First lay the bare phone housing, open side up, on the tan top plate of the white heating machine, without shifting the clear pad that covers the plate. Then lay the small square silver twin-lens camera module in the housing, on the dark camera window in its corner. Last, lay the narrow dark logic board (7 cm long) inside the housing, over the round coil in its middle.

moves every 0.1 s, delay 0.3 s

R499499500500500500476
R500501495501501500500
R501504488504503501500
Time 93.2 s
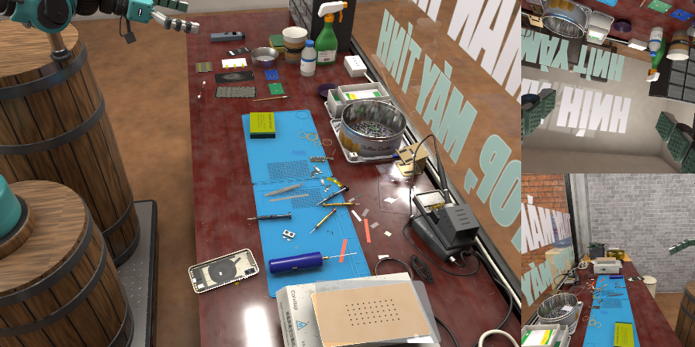C543 R457614514588536531468498595116

R502507480508506503500
R502509474511510505500
R502510471513512505500
R502511470513512505500
R502511471513512505500
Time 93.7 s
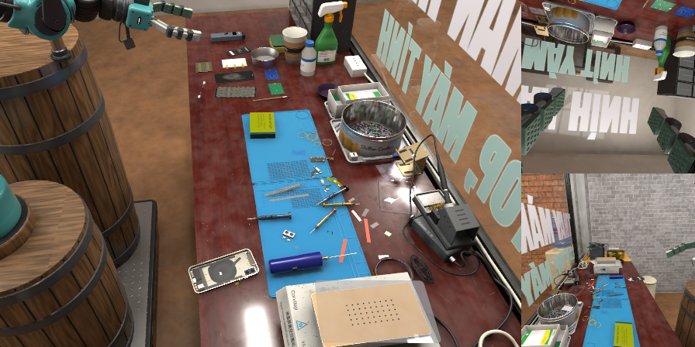C543 R458617506589537527477486596091

R502510472514512505500
R503511472514512506500
R503511471513513506500
R502511472513513505500
R502511472514512505500
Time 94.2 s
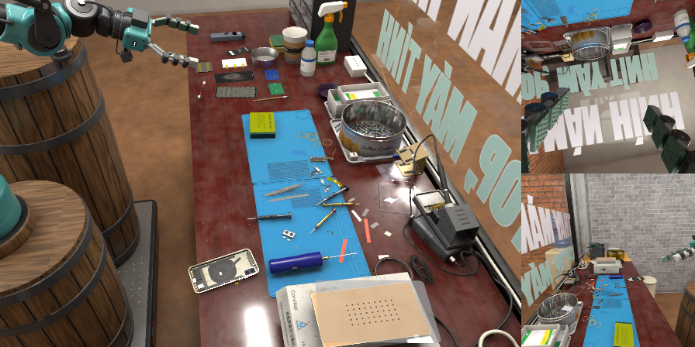C543 R459623490590540517501460591092

R502511472514512506500
R502512472513512506500
R502512472513512505500
R503512472513512505500
R503512472513512505500
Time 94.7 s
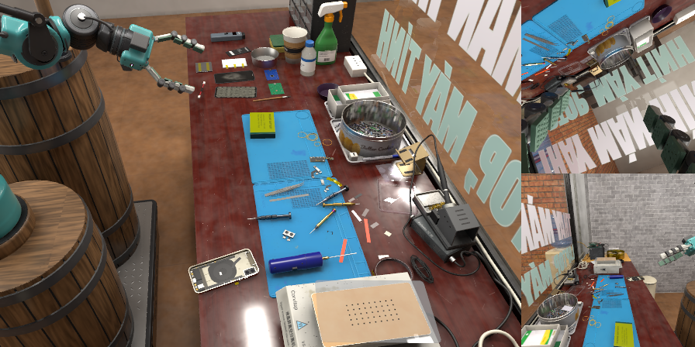C543 R460630474588546508525439575092

R502512473514513506500
R502512473514513506500
R502512472513512505500
R502512472513512505500
R502512473513512505500
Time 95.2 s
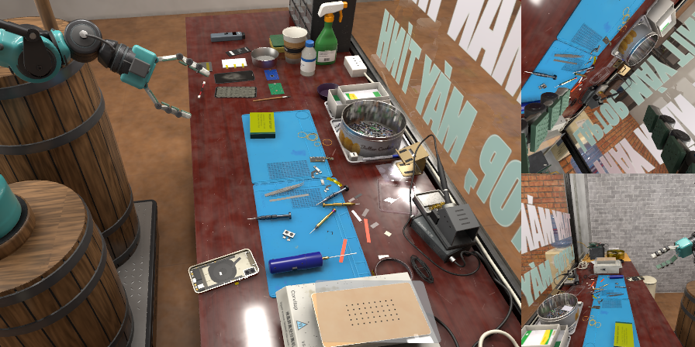C543 R462637458584554501547425548092

R503513473513512506500
R503513473513512506500
R502513473514512505500
R502513473514512505500
R503513473513512506500
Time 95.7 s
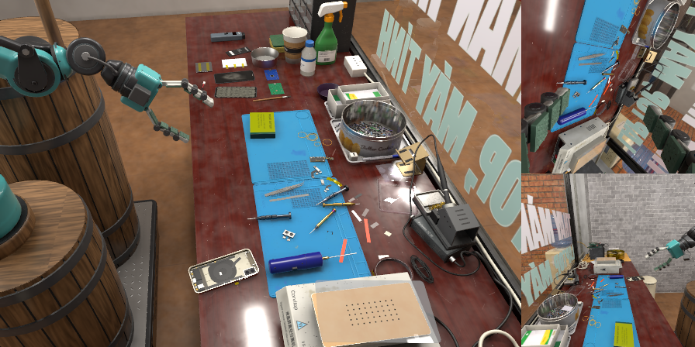C543 R463645443578562498562423515092

R503513473513512506500
R502513473513513505500
R502514474513513505500
R503514474513512506500
R503514474514512506500
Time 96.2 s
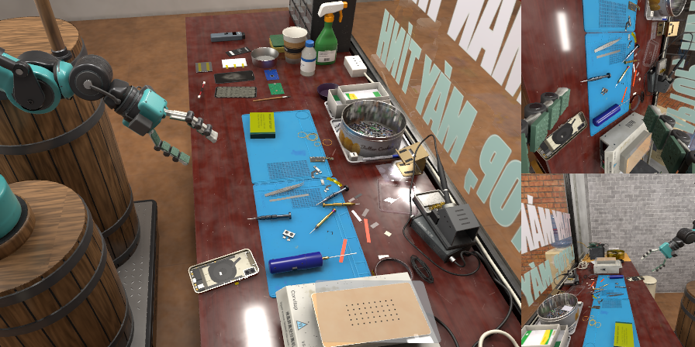C543 R465653428572570498568430480092

R503514474514512505500
R502514474513512505500
R502515474513512506500
R503515474513512506500
R503514475513512506500
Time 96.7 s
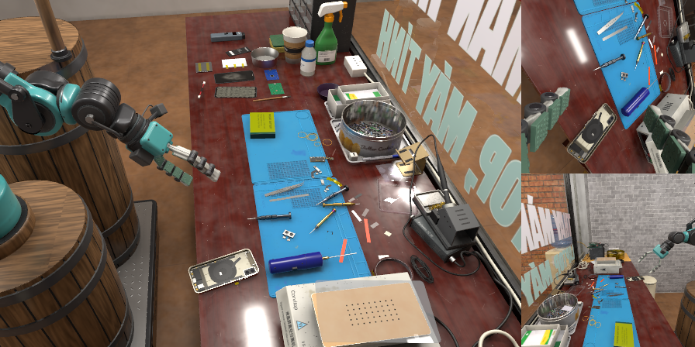C543 R466661413564576503566446448092

R503514475513512506500
R503515475513512505500
R503515475513512505500
R502516475513512506500
R503516474514512506500
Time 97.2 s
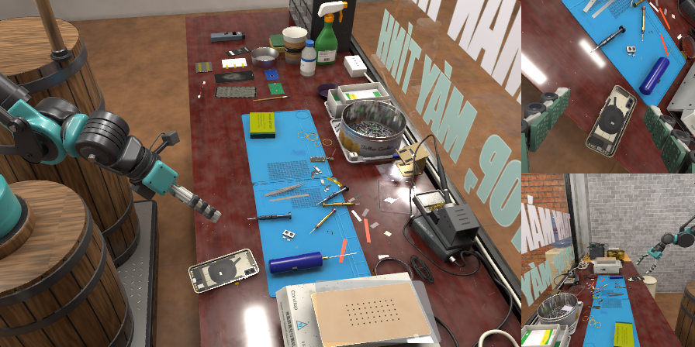C543 R468670399558581510556470422092

R504517472513511505500
R504520469511510505500
R503518472507507504500
R502513480503504502500
R501507489
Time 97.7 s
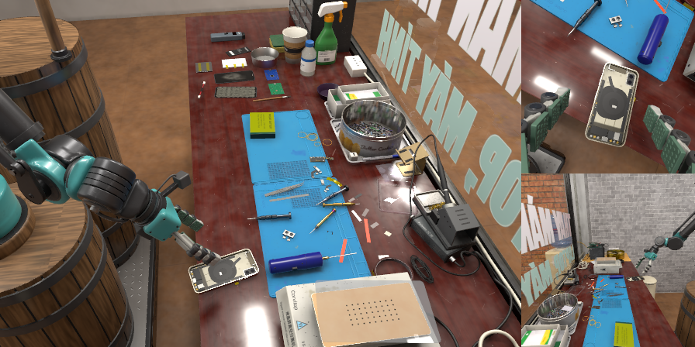C543 R470680384553583519539496408092

hold
R499499500500500500500
hold
hold
R502501503
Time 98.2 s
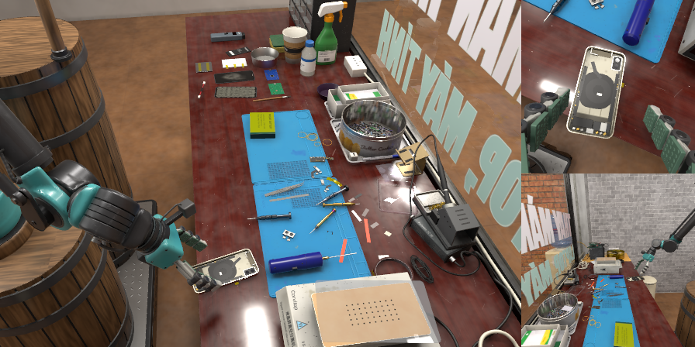C543 R471684378552583520536500407092

R506506507500500499500
R509511511
R511515513501501498500
R510517511
R508515507
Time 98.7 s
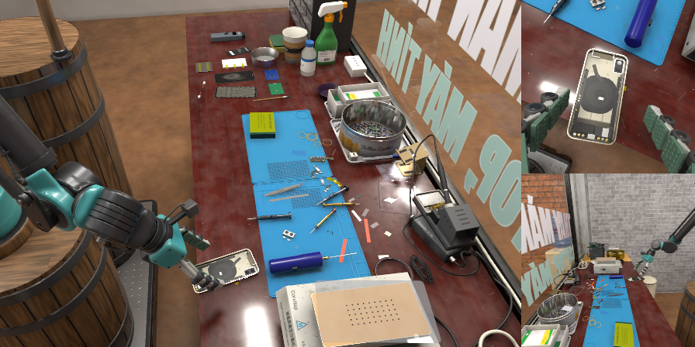C543 R474687381553582520536500407092

R505511504
R502508503500500500472
R500504502
R500500501
hold
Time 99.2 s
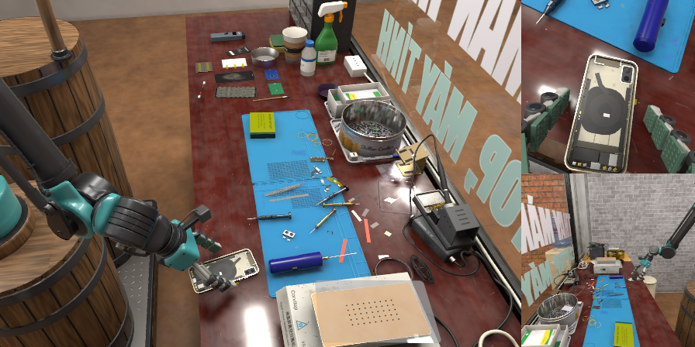C543 R478695384555581520535500406092

hold
hold
hold
hold
hold
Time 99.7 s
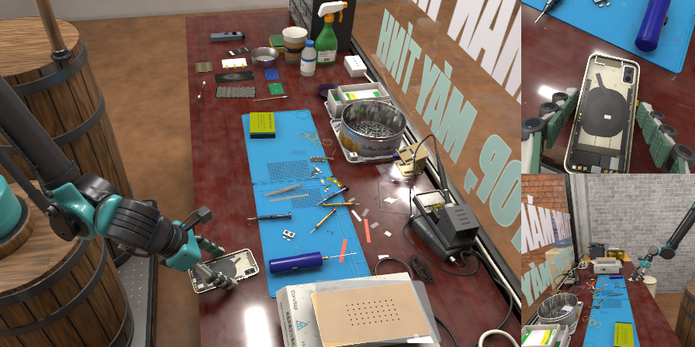C543 R478696384554581520535500406070

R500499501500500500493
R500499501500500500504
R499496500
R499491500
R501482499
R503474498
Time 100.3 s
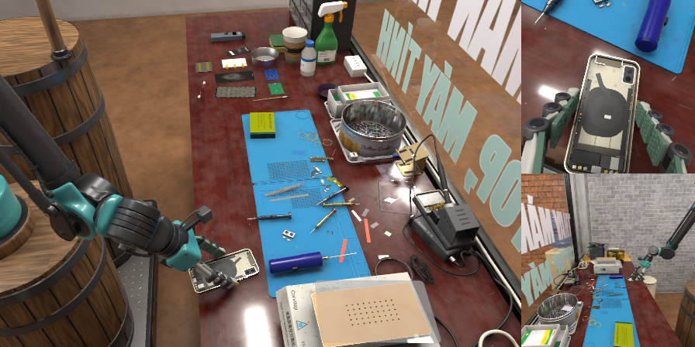C543 R478696385554581521535500406070

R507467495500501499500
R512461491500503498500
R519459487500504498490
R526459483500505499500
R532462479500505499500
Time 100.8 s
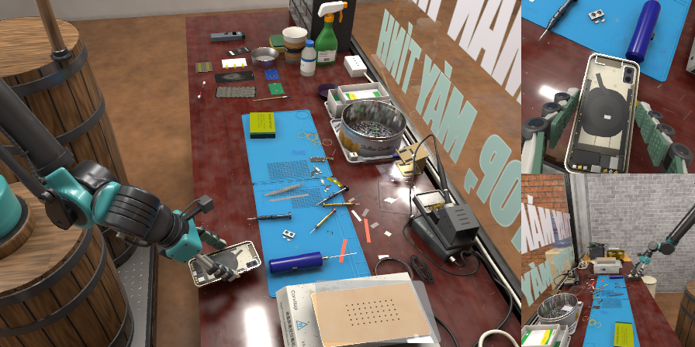C543 R481683383554582520534500406071

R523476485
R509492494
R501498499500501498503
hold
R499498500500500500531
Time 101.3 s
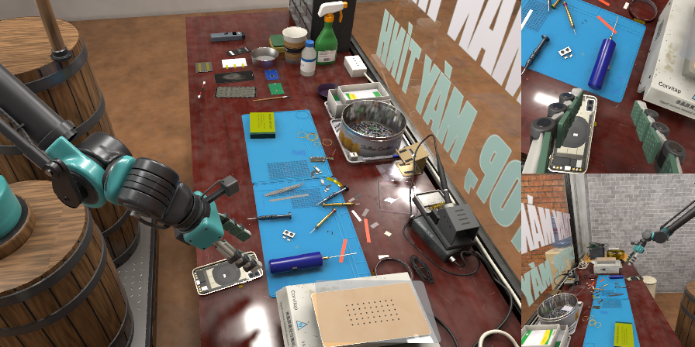C543 R493666374556581517528500404061

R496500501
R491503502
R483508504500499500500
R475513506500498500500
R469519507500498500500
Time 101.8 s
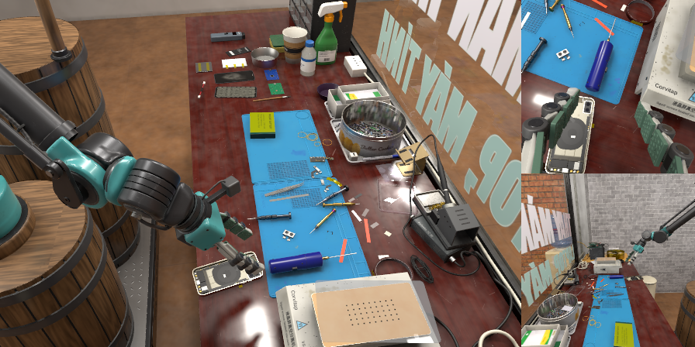C543 R492667374556581516528500404084

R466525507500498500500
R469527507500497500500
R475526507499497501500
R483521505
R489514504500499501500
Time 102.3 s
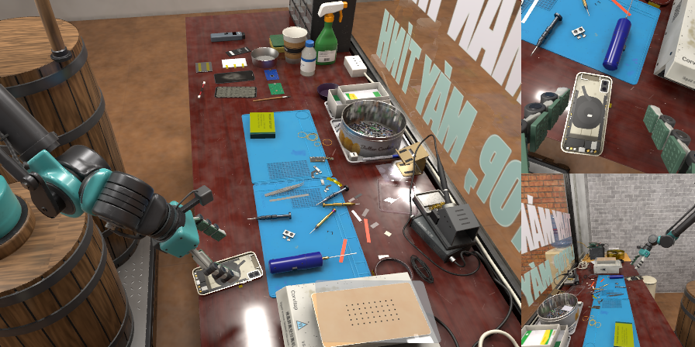C543 R477678378556580518531500405092

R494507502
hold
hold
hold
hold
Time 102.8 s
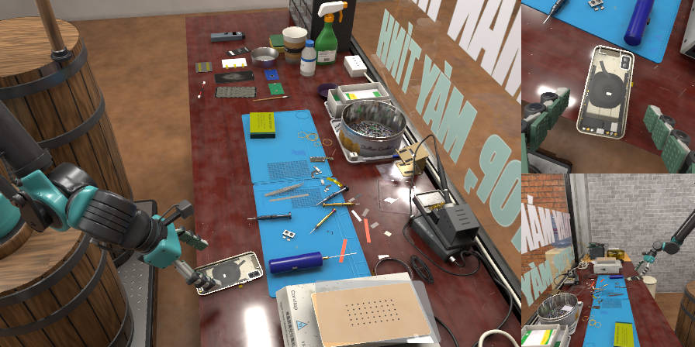C543 R471687380556581519533500406092

hold
R499498501
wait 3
R505501502
R511505504
R515509506
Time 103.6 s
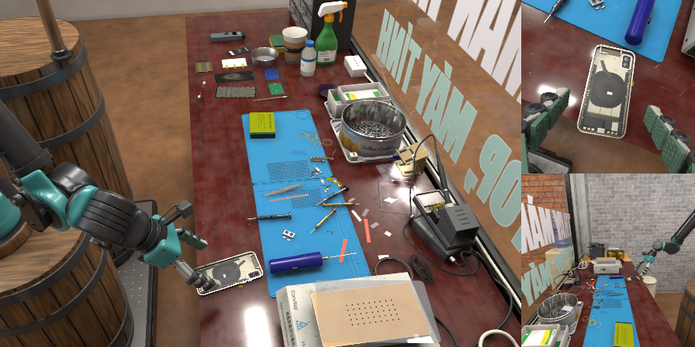C543 R471686380555581519533500406092

R516512506
R513513505
R509512503
R505509502
R502505502500500500472
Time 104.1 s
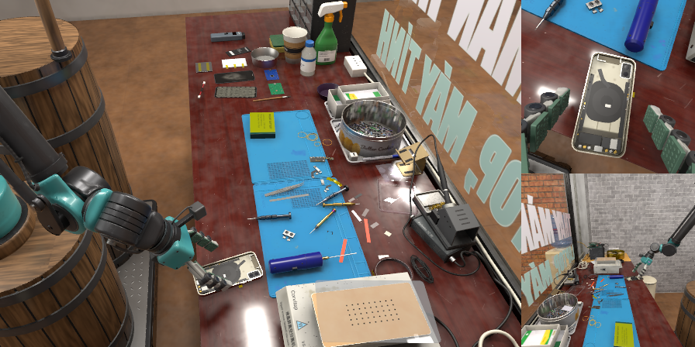C543 R478692382555581519533500406092

R500502501
R500500501
hold
hold
hold
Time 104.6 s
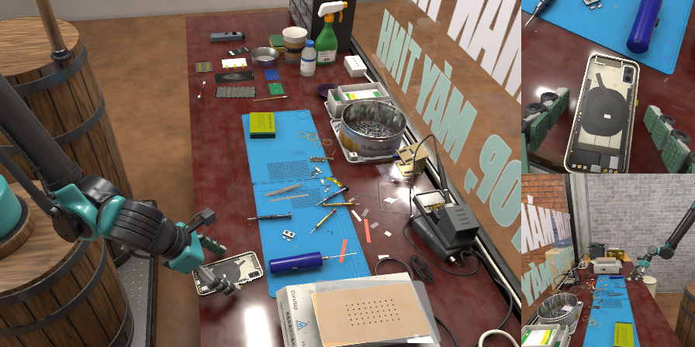C543 R480696383555581519533500406092

hold
hold
R499498500500500500493
R499498500500500500504
hold
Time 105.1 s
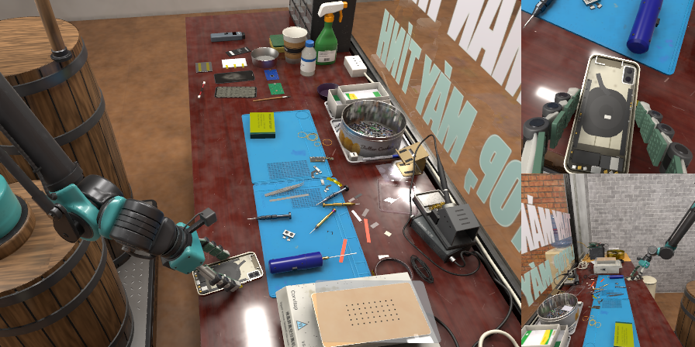C543 R480696383555581519533500406070

hold
R499493501
R500487500
R501479499
R503472498500501499500
R507464495500502499500
R512458491500503499500
R519456487500504499500
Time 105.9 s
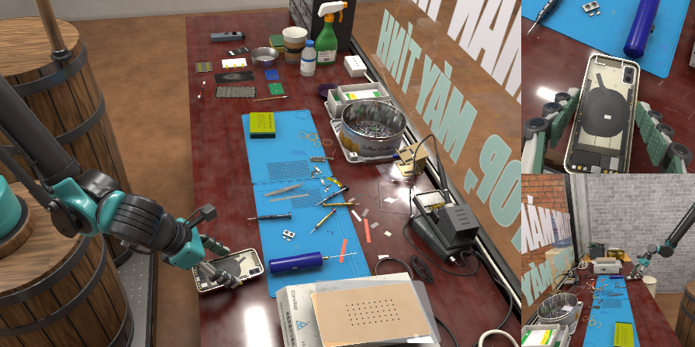C543 R481689382555581519533500406070

R525457483500504498500
R531461479500504498500
R536466476500504498500
R539472473500505498500
R541478472500505498500
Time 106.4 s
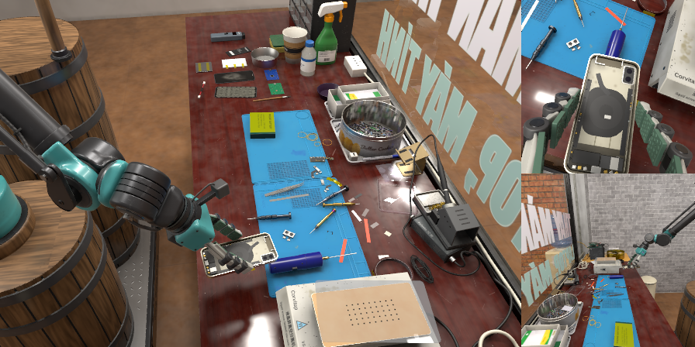C543 R491667375556581516527500404070

R542483471500504499500
R543487470500504499500
R544492470500505498500
R544496470499505498500
R541500472499504498500
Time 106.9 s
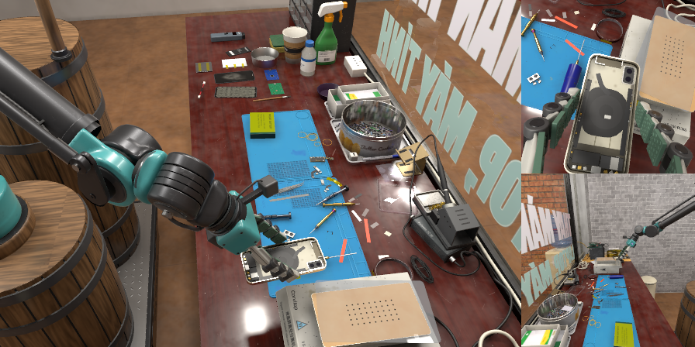C543 R513655360558581512520501402070

R536503475500503499500
R527504482500502499500
R517503488
R507500495
hold
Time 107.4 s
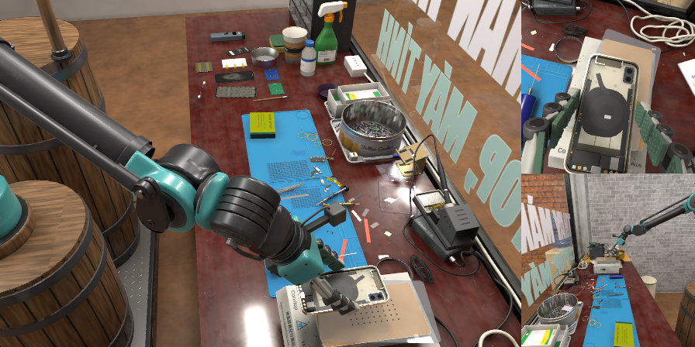C543 R535655345559580508513501401070

hold
hold
R504503501
R509507501500500501500
R511510501500500502500
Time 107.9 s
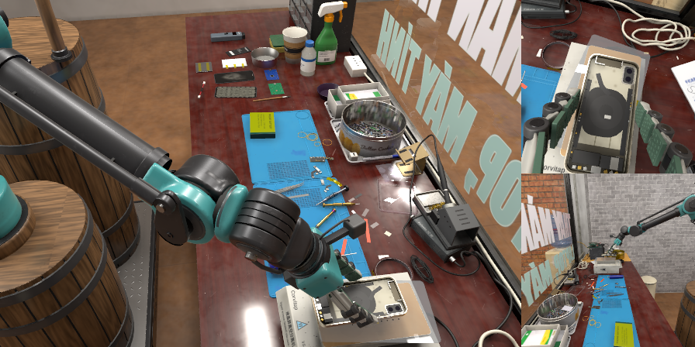C543 R538656343560580508513500401070

R510512502499500503500
R507512502
R504510502
R501506501
R500503501500500500514
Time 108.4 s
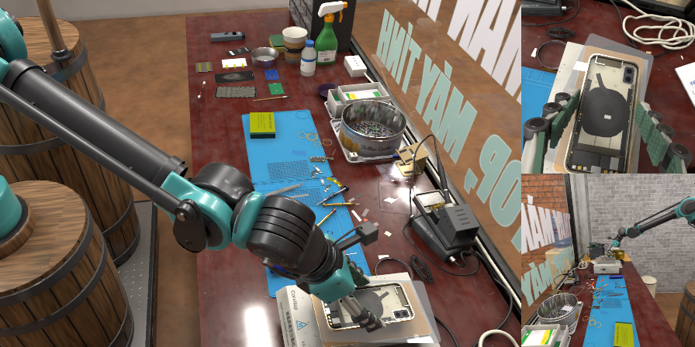C543 R544662343557582507513500401070

R499501500
hold
hold
R499498501
hold
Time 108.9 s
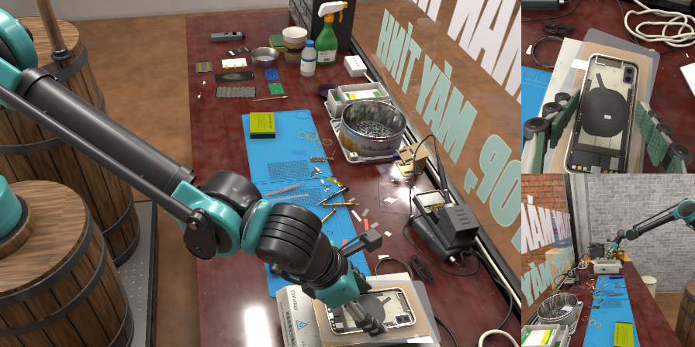C543 R545665343557582507513500401076

hold
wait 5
R497492502
R495485505
R491480513500496500500
R486480523500491500460
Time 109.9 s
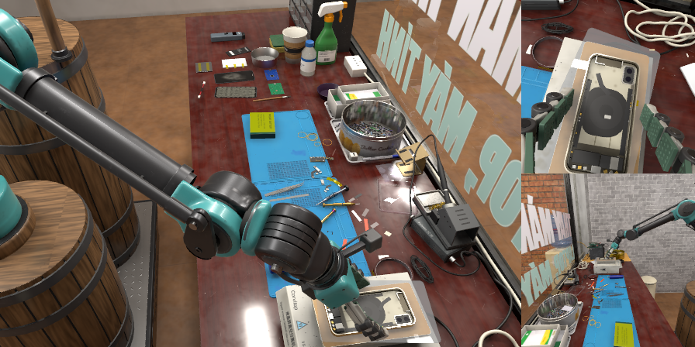C543 R544664344557582507513500401084

R480486535500487500460
R477494543500483500460
R476502546500481500500
R476508546501480500460
R477513545501480500470
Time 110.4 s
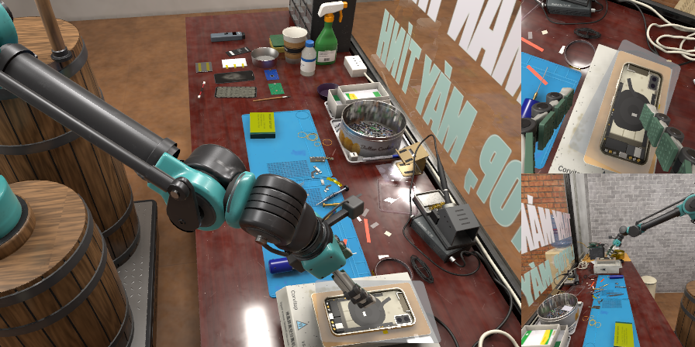C543 R536657358555582517531499405079

R477517544501480500500
R477520543501480501500
R478523542500481501500
R480526540500481501500
R480529538500480501500
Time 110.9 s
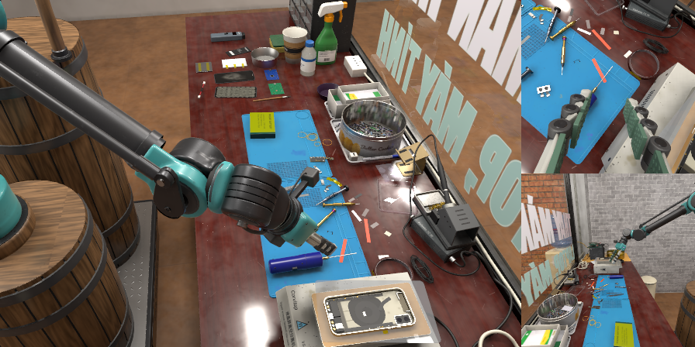C543 R524666382546581536563500422038

R482531533501481500500
R485531529501483500500
R489525520500489501500
R493517511500494501500
R496508505
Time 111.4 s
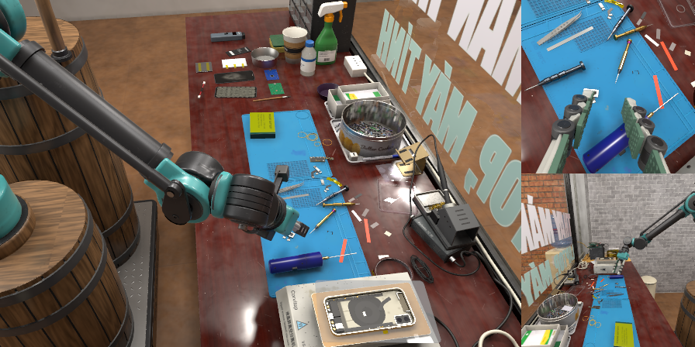C543 R514682402531581550585499448038

hold
hold
hold
R502503505
R504507509501500499500
R504510509
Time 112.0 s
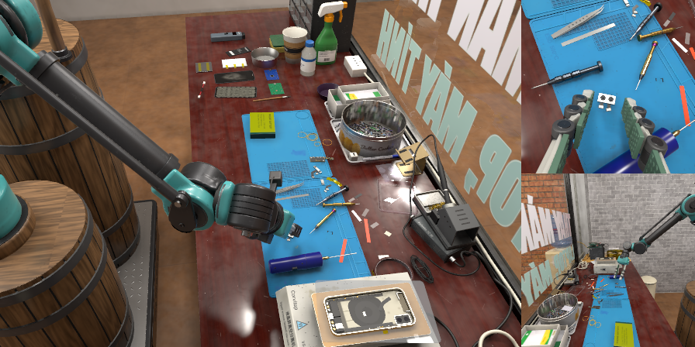C543 R513687405528581551588500452038

R503511507501500499500
R502510505
R501506502500500500482
R500502501
R499499502
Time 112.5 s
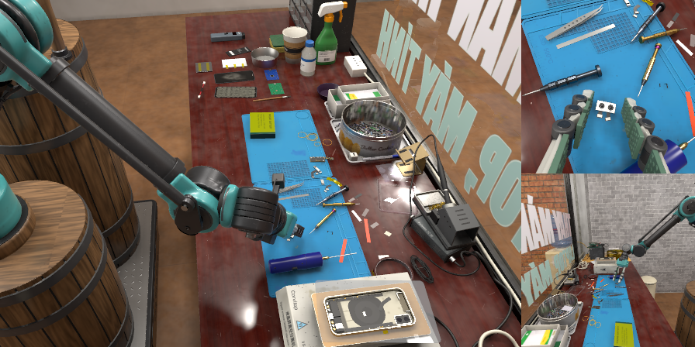C543 R515692408529580553588500452038

hold
hold
hold
hold
R499499500500500500493
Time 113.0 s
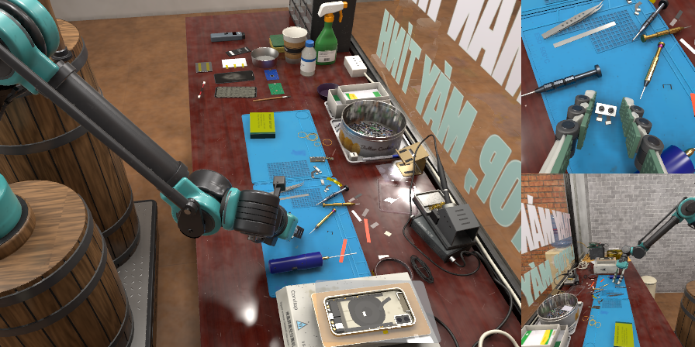C543 R515694409528580552588500452026

R499499500500500500504
hold
hold
R500494500
R500488500500501500500
R501479498500504500500
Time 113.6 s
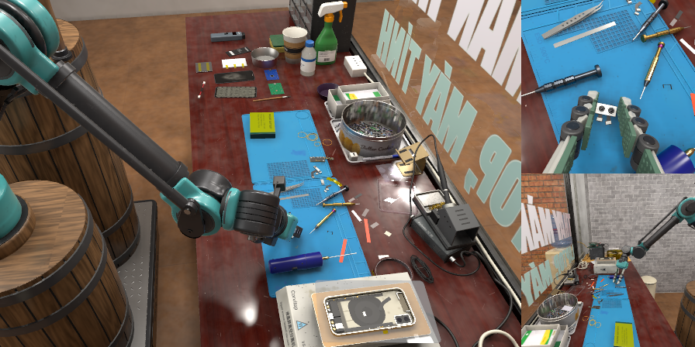C543 R515694409528580553588500452026

R503474496500507499500
R504474494500512499500
R505476492500517499500
R506478492500519499500
R506480491500519499500
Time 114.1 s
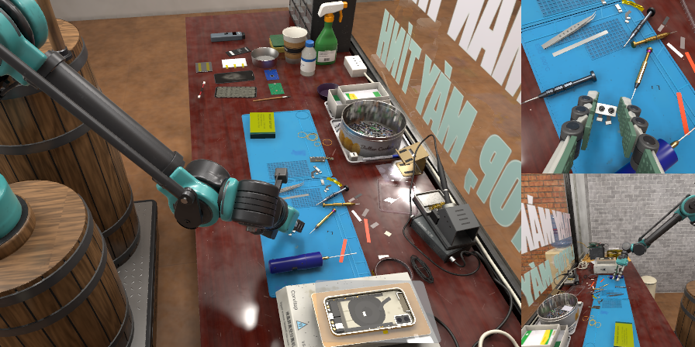C543 R516685407533580550584500446026

R507482490500519500500
R507483489500519500500
R508483489500518499500
R508484488500518499500
R508485487499519499500
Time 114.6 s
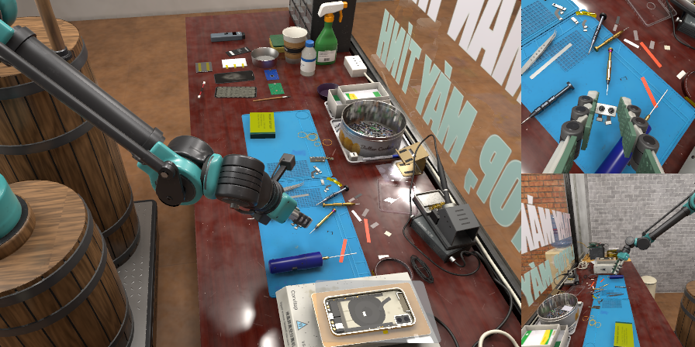C543 R520675402548580536560500420026

R509485486499519499500
R510486486500519499500
R510487486500519499500
R510488485500518500500
R509488484499518500500
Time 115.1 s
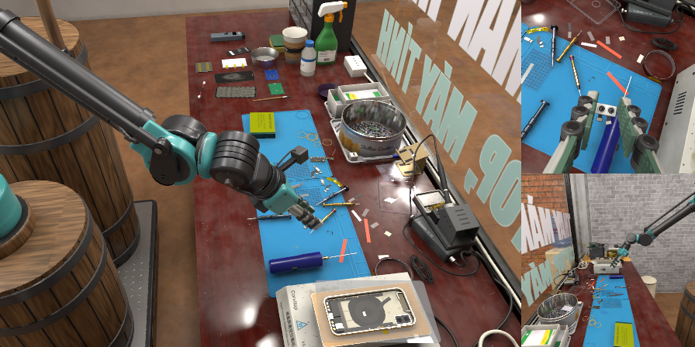C543 R525667395558580517528499404026

R510489484499519499500
R510490485500519499500
R510490485500519499500
R510490484499519500500
R510491483499518500500
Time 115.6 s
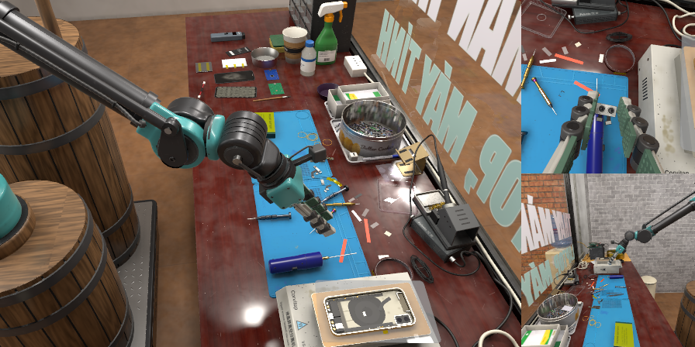C543 R531661386560580495493499400026

R510492483500518499500
R510493484500519499500
R511493484499519500500
R511493483499519500500
R510494483500519499500
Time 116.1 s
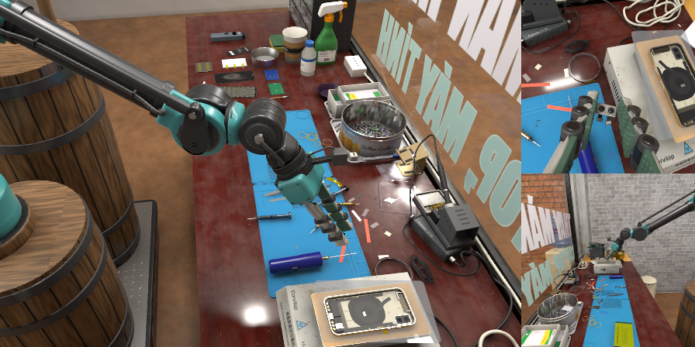C543 R537657377555580475459500409026

R510495483500518499500
R510495483500518499500
R511495483499519500500
R510496484499519500500
R510497484499518499500
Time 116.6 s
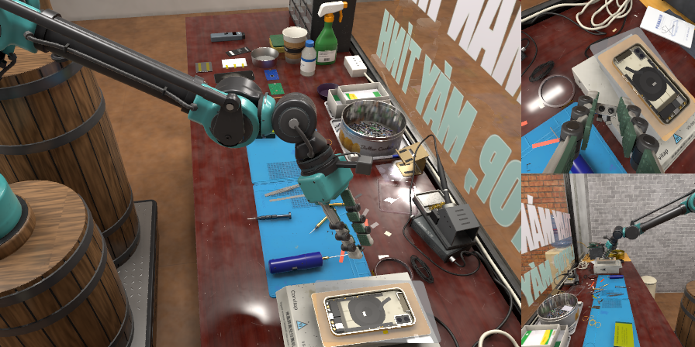C543 R544655367543579457430500428026

R510497483499518499500
R511497483500518500500
R511498483500518500500
R511499482499519499500
R511499481499518499500
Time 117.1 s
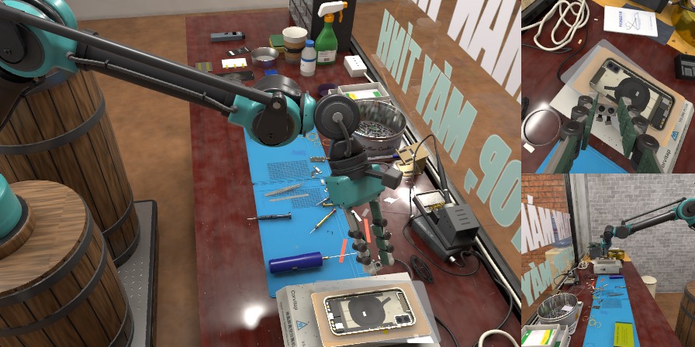C543 R550654358526579444409500458026

R510499483500513500500
R508500486500507500500
R504499492499503499500
hold
hold
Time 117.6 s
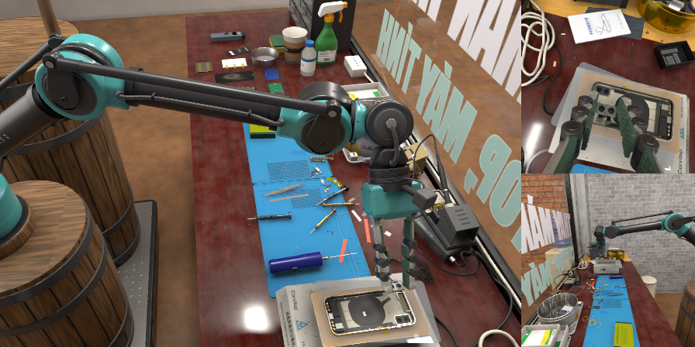C543 R556654348508579440401500486026

hold
R500502496501500499500
R501506490501500498500
R501510487502500497500
R501512489502500496500
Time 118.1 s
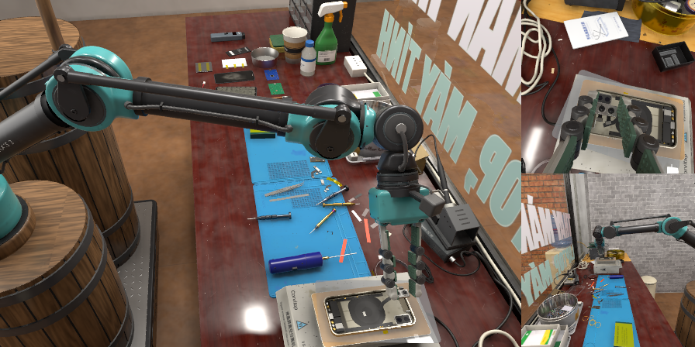C543 R557654346508579439401500488026

R500512492
R499510495501499498500
R499507498
R499503500500500500510
R499501501500500500506
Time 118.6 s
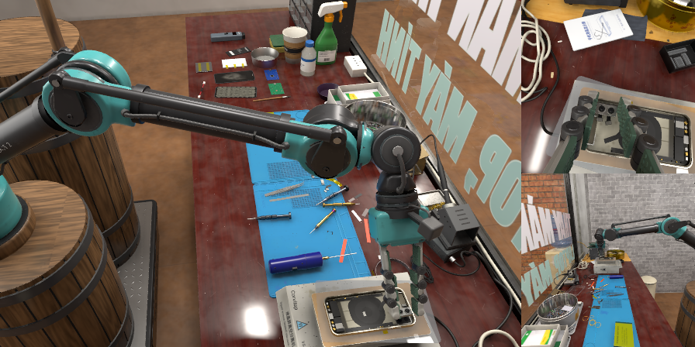C543 R558661341512580441401506488026

R499499501500500500500
hold
R499498501
hold
hold
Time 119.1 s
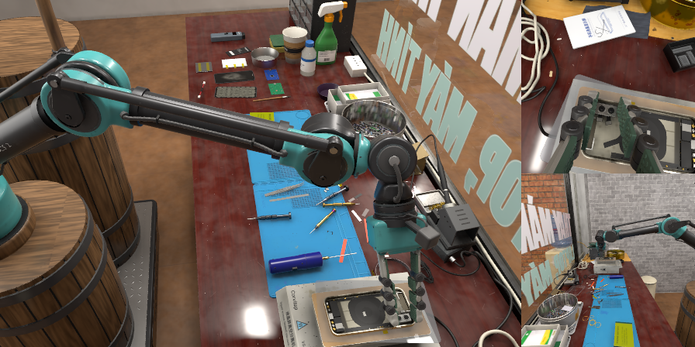C543 R558663340512580441401506487027

hold
R498494504
R496490509
R494489520500499500500
R492490530500497500500
R491493541499492500500
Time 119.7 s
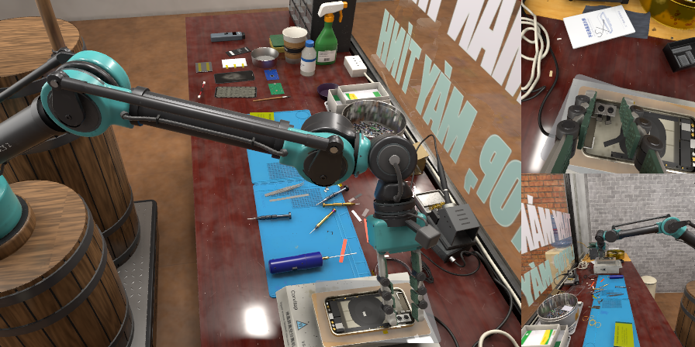C543 R557662341512580441401506487032

R490495549499487500500
R489497553500484501500
R490500553500483501500
R490502553500483501500
R490503553500483501500
